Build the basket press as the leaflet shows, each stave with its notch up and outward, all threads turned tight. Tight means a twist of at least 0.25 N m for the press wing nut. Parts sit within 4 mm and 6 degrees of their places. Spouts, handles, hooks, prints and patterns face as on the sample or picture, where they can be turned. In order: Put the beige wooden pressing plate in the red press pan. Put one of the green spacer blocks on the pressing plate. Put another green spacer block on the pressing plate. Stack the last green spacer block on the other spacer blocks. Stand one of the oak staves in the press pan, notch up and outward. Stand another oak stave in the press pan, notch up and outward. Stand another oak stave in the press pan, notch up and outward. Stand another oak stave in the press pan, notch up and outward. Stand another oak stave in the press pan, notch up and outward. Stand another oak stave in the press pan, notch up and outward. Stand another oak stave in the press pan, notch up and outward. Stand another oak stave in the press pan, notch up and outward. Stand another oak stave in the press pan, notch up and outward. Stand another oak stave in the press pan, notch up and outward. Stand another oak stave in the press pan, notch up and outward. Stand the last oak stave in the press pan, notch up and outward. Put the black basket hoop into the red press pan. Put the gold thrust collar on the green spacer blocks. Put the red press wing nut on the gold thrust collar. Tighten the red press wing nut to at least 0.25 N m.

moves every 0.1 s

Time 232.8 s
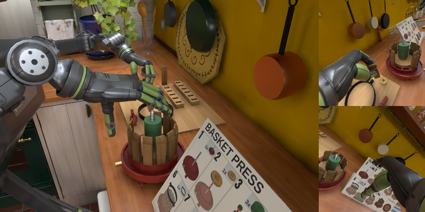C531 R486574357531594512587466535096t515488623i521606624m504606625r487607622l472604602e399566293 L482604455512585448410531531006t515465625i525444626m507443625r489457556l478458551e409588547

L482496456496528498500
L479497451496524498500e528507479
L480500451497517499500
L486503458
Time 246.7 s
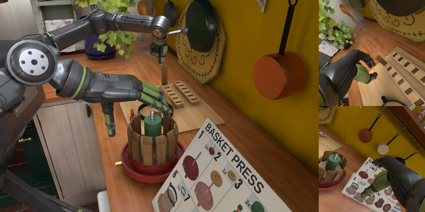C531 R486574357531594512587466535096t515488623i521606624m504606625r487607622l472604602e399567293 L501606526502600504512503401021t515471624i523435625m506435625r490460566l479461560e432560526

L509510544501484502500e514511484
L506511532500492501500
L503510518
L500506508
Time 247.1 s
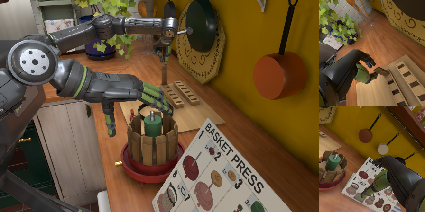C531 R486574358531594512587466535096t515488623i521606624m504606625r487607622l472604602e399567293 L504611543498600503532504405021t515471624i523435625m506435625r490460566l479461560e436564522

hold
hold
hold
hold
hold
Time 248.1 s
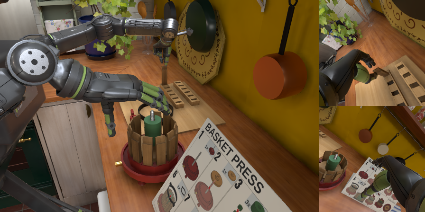C531 R486574357531594513587466535096t515488623i521606624m504606625r487607622l472604602e399567293 L504612543498600504532504405021t515471624i523435625m506435625r490460566l479461560e436564522

hold
L498504501
L497510501
L497517501
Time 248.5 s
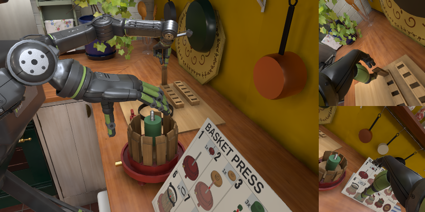C531 R486574357531594513587466535096t515488623i521606624m504606625r487607622l472604602e399567293 L504613543498600504532504405021t515471624i523435625m506435625r490460566l479461560e436565523

L498521501
L499519501
L499514500
L498507500
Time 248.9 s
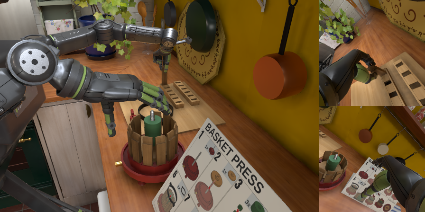C531 R486574357531594512587466535096t515488623i521606624m504606625r487607622l472604602e399567293 L504622544498600504532504405021t515471624i523435625m506435625r490460566l479461560e436569523

L498502500
hold
L499499500
Lt500498500i500501500m500502500
Lt500495500i500504500m500505500
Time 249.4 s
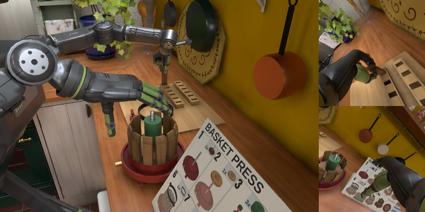C531 R486574357531594512587466535096t515488623i521606624m504606625r487607622l472604602e399567293 L504623543498600504532504405019t515470624i523436625m506436625r490460566l479461560e436570523

hold
Lt500495500i500504500m500505500
Lt500496500i500504500m500505500
Lt500495500i500504500m500505500
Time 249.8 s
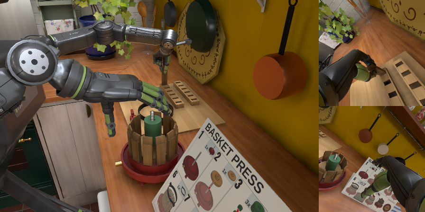C531 R486574357531594513587466535096t515488623i521606624m504606625r487607622l472604602e399567293 L504623543498600504532504405010t515466625i523440625m506441626r490460566l479461560e436570523

Lt500500499i500504500m500500499
Lt501493498i500502499m500503498l500500499
Lt501485495i499504498m500506497r500500498l500500498
Lt502478492i499507497m499510496r500500497l501500497
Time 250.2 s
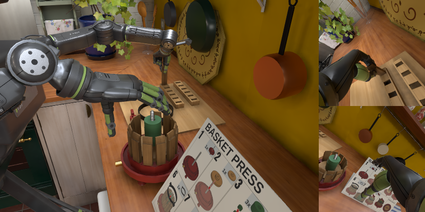C531 R486574357531594512587466535096t515488623i521606624m504606625r487607622l472604602e399567293 L504623543498600504532504405007t515464624i523441625m506442625r490460565l479461559e436570523

Li498509497r500500497
Lt502481493r500500497l501499497
Lr500500497
L499493500l500500498
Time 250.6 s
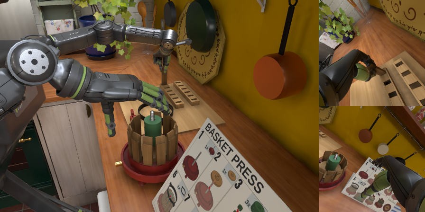C531 R486574357531594512587466535096t515488623i521606624m504606625r487607622l472604602e399567293 L504623543498600504532504405007t515464624i523441625m505442625r490460561l479460555e436570523

L499486500r500499497l500500498
L498477496501501499500
L496472489501502499500r500499497l500499498
L494473478501510500500e493483505
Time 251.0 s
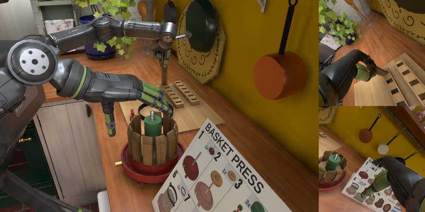C531 R486574358531594512587466535096t515488623i521606624m504606625r487607622l472604602e399567293 L504615541499600505530505405007t515464624i523441625m505442625r490459558l479460553e435566524

L492481467502521500500e488484512
L492488464503528499500r500499499l500499499e484487516
L492493466503530498500
L492494469502530498500
